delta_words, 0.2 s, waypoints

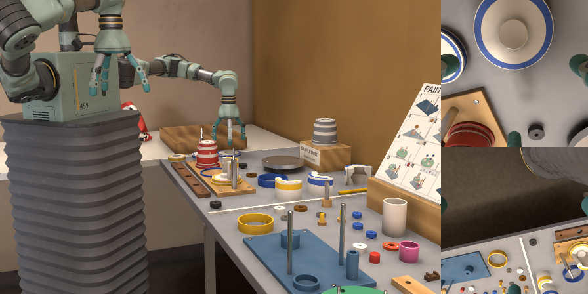R -278 103 1236, 0 100 0, 46 0 89, 142, tips 0 -82 147, 71 41 147, -71 41 147. L 29 384 1938, 0 100 0, 85 0 52, 123, tips 0 70 147, 60 -35 147, -60 -35 147. Base. Camera 473, 0 21 98, 100 2 0

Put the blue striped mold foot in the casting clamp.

R right 0i500500500 L left 2 down 23 away 47 ccw 9 close 1t500500500i500499500m500500500 B500500500
